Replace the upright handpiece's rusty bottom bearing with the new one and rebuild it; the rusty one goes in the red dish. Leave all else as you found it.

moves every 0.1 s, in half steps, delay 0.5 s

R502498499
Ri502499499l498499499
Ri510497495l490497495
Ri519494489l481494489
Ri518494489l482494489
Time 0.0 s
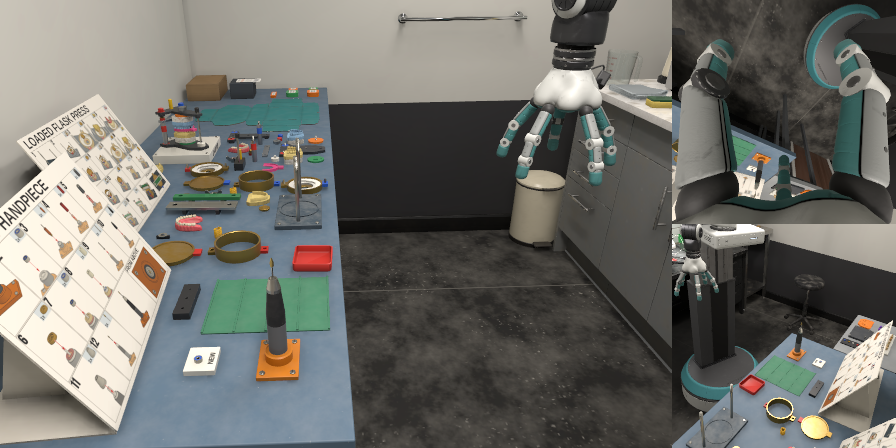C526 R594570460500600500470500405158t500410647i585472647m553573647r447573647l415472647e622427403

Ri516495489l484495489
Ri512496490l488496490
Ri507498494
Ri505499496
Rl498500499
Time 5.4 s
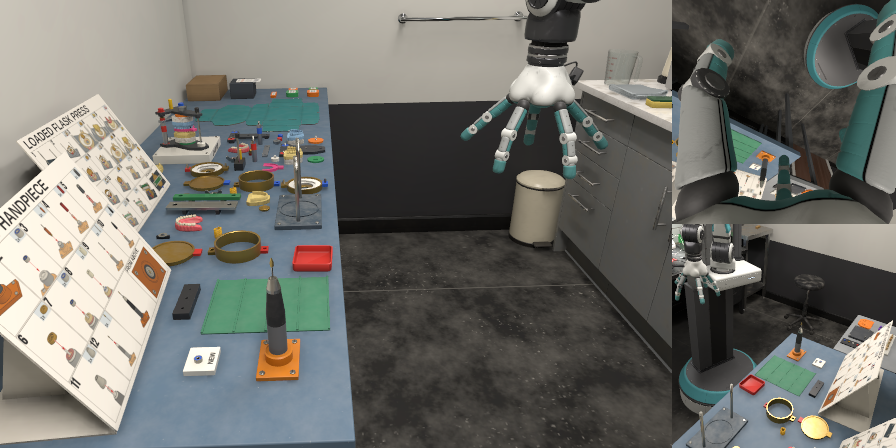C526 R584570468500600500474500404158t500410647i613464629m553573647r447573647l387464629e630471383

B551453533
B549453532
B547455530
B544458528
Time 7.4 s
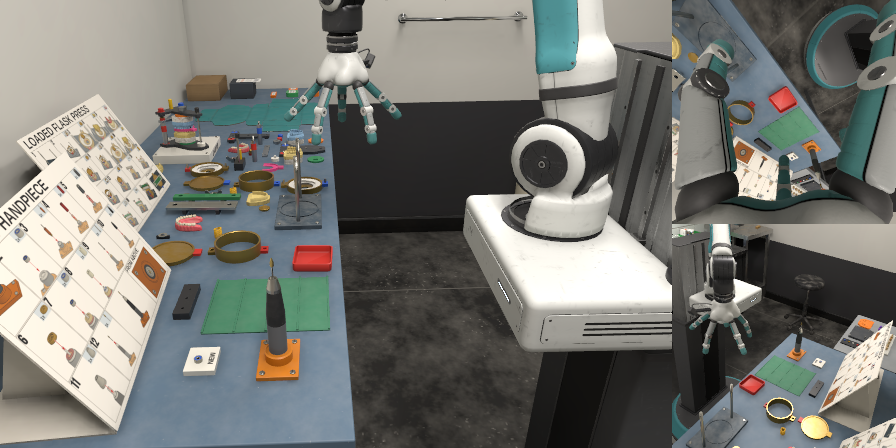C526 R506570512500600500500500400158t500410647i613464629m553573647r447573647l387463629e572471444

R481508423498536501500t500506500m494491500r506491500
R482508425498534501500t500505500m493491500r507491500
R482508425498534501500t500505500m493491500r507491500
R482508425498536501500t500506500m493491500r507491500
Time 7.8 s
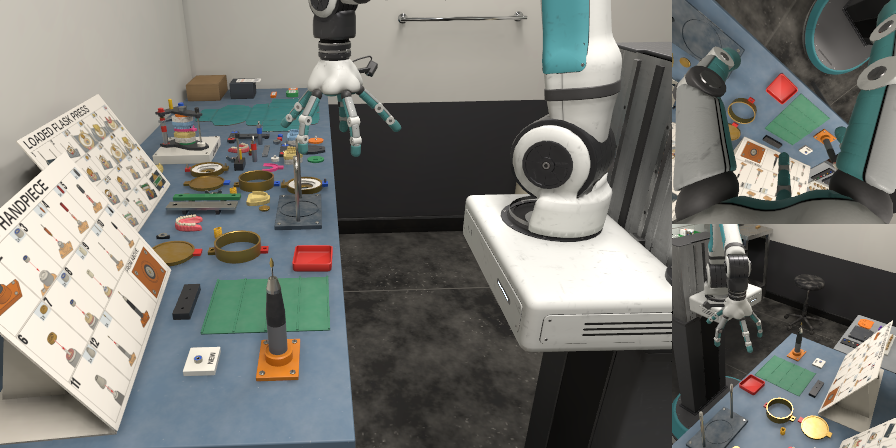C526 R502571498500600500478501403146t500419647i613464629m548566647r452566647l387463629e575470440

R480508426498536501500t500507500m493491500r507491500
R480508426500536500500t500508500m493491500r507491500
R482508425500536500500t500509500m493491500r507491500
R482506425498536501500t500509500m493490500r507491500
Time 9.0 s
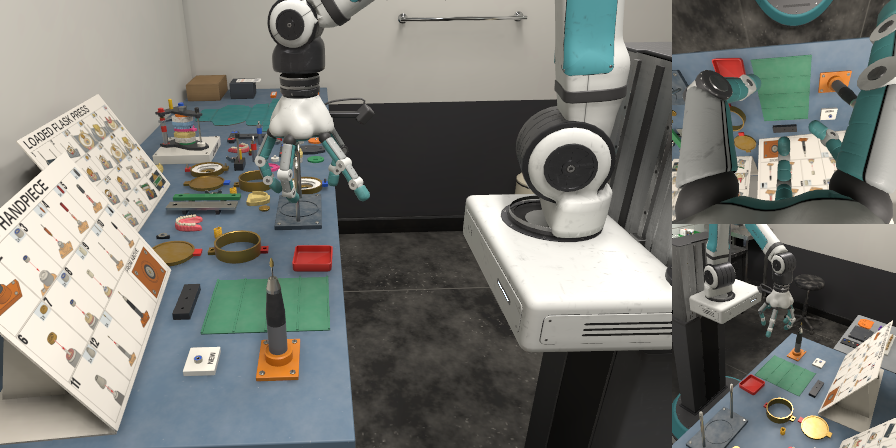C526 R488577447500600501413500450069t500448647i613464629m522531641r478531641l387463629e578470433

R483508427500536500500t500510493m499498500r502498500
R483508427498534501500t500509497
R483506436498530501500t500500502i499500501m498497499r502497499
R487504450498526501500t500507496i496501504m493490493r507490493l502501502
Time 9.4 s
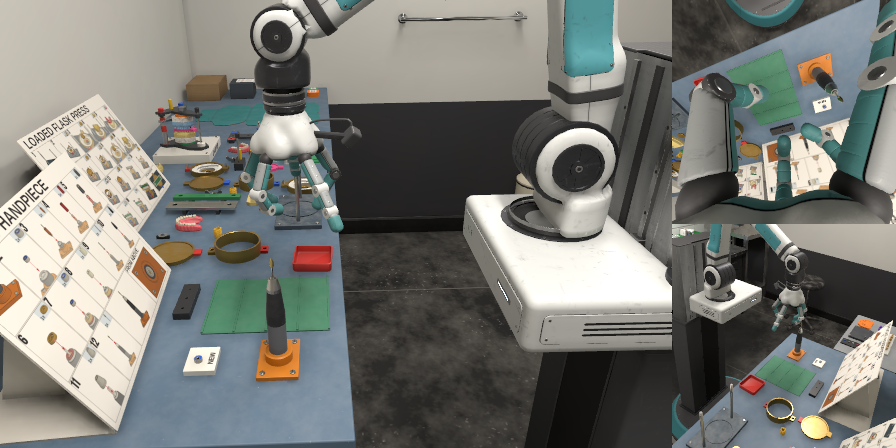C526 R484579433500600500404500472047t500461641i613464629m516522633r484523633l387463629e575470432

R493502472498516501500t500496499i500499500m499500500r500499500l500501500
R498500489498506501500t500500499m501502501r499502501
Rt500500501m503504503r497504503l499500499
Ri501500499m502502502r498503502
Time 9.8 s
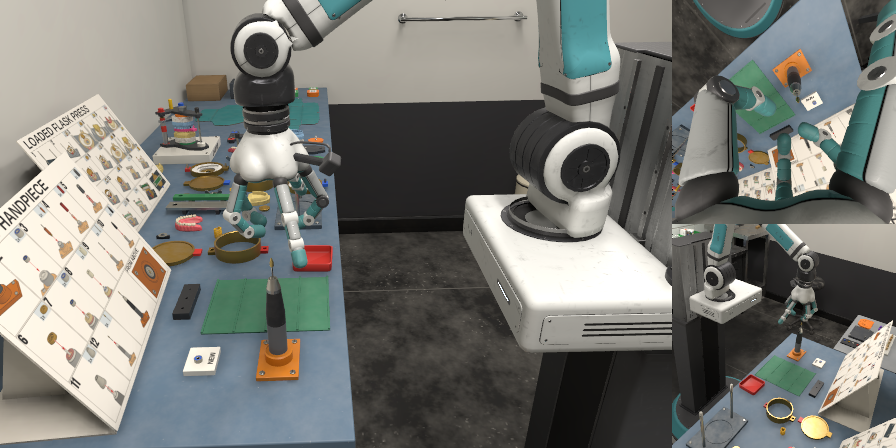C526 R480581417500600501400500497036t500473633i613464629m515520633r486520633l387463629e570471430

Rt500503500m501501501r499501501
hold
hold
hold
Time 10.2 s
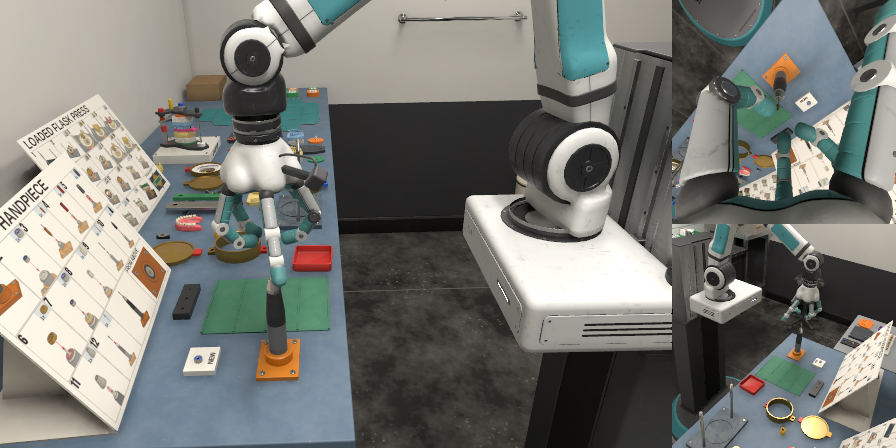C526 R478582411500600500400500507033t500472632i612463630m513518632r487518632l388464630e567471428

R504498502
R505496504
hold
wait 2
R501500502500542500500
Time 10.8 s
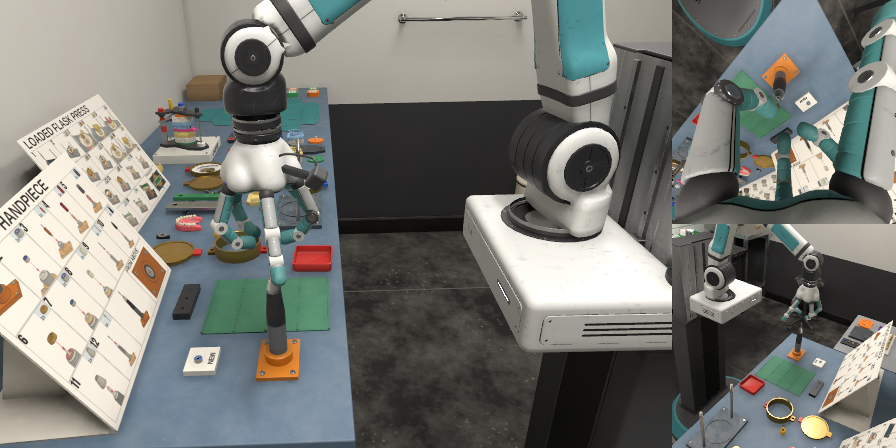C526 R478582411500600500400500507033t500476632i611464631m514519633r486519633l387464629e567471428

R501500502500586500500
R502498503500604500500
R502498503500604500500
R504498502500604500500
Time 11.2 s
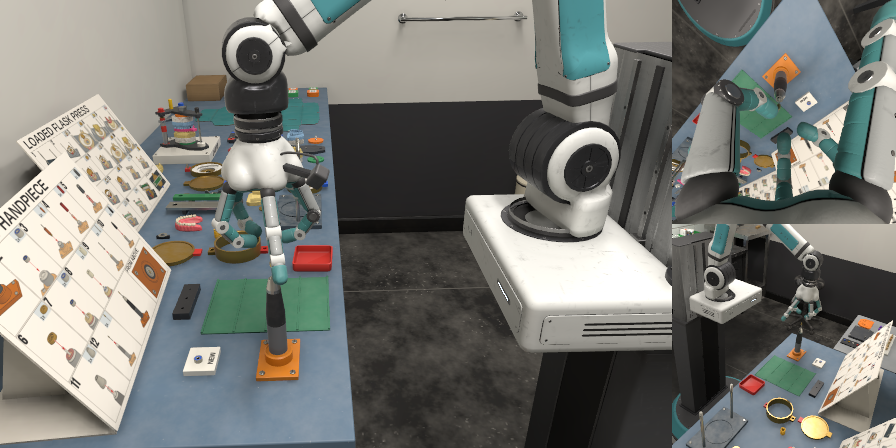C526 R479581411500600500400500507033t500476632i611464631m514520633r486519633l387464629e567471429

R503498501500604500500
R501498502500604500500
R501498502500604500500
R502498503500604500500
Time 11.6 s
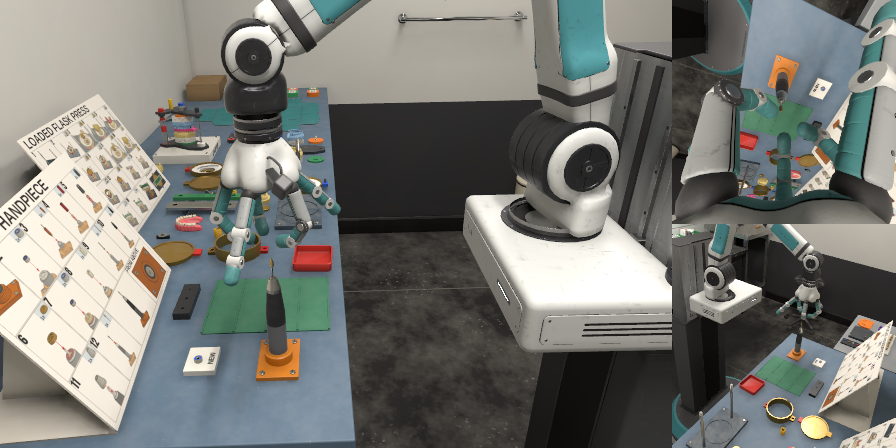C526 R479581411500600500421500562033t500476632i611464631m514520633r486519633l387464629e567471429

R502498503501604502500
R502498503501604502500
R503498501500604500500
R503498501500604500500
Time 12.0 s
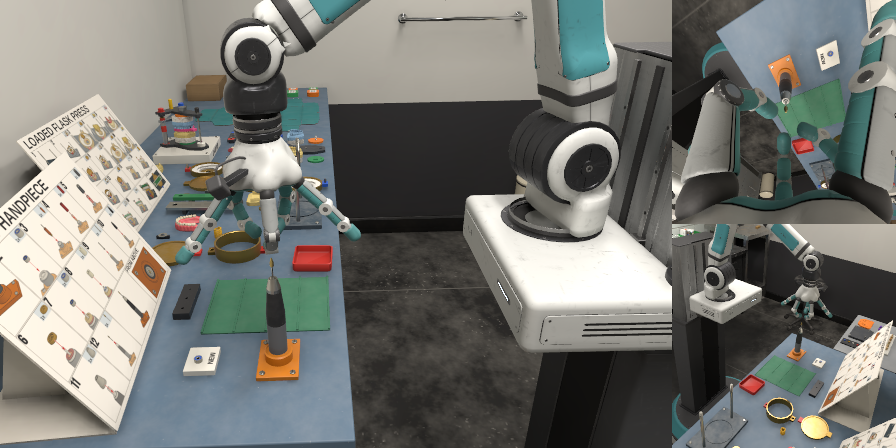C526 R479581411500600500486500599033t500476632i611464631m514520633r486519633l387464629e567471429

R502498503500598500500
R502498503500562500500
hold
hold
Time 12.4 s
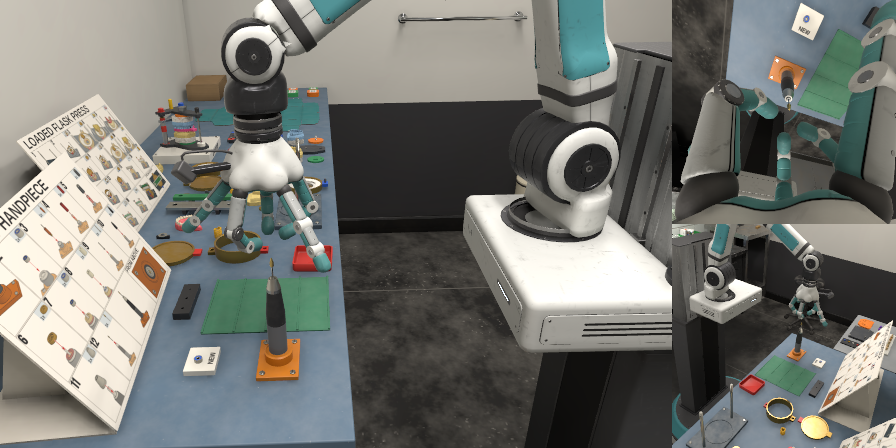C526 R479581411500600500559500581033t500476632i611464631m514520633r486519633l387464629e567471429

hold
R503520510
R503544517
R502568515
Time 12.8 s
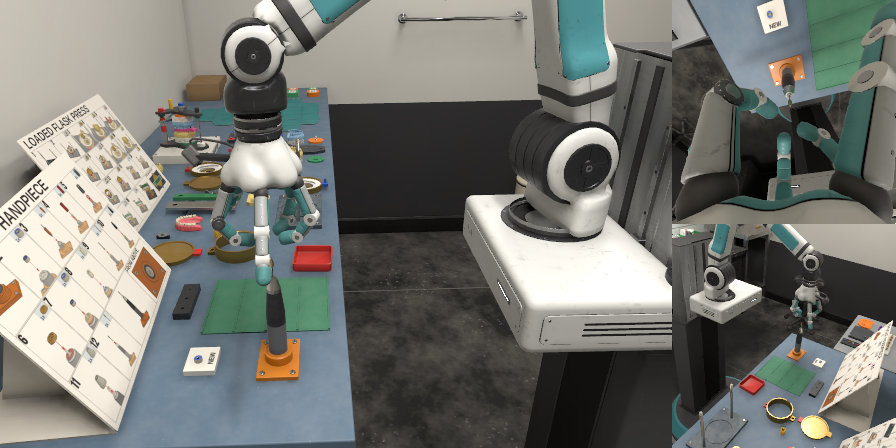C526 R479581411500600500593500537033t500476632i611464631m514520633r486519633l387464629e567471429

R501582509
R502586503
R504578502
R504558502
R504540502
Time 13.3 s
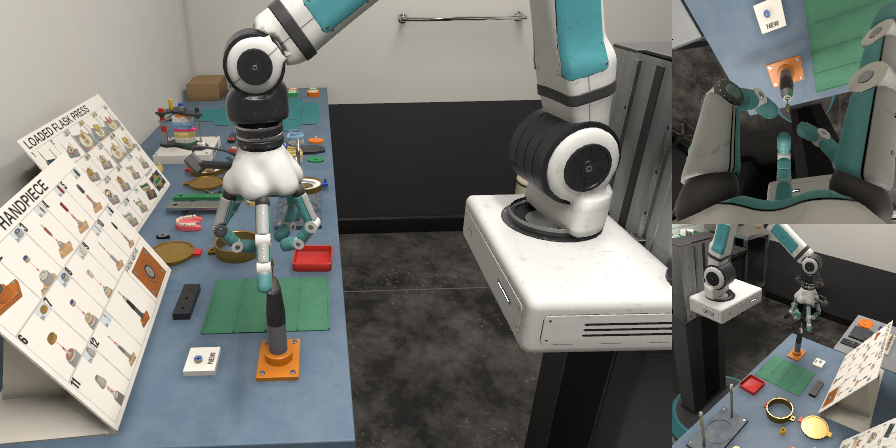C526 R479586413501600500593500537033t500476632i611464631m514520633r486519633l387464629e565472428

R501520502
R501508502
hold
hold
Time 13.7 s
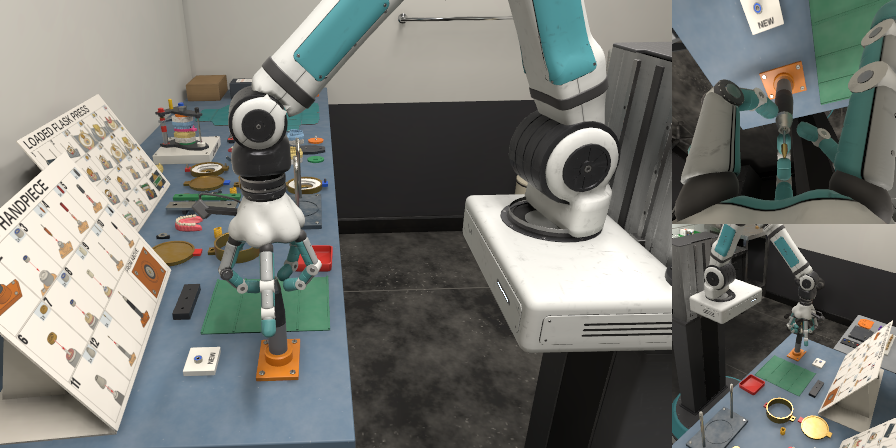C526 R479603413501600500593499537033t500476632i611464631m514520633r486519633l387464629e555475427

hold
Rt500503500m498497500r502497500
Rt500505500m497496500r503496500
Rm497496500r503496500
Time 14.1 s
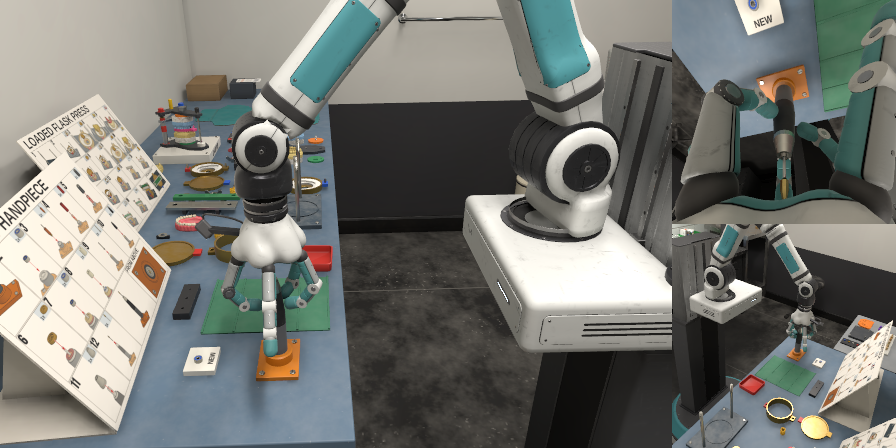C526 R479609413501600500593499537033t500476632i611464631m514520633r486519633l387464629e551476426

Rt500504500m497496500r503496500
Rt500504500m497496500r503496500
Rt500504501m497496500r500499500
Rt500500499m499499499r501499499
Rt500507494i500500499m495493494r505493494l503501502
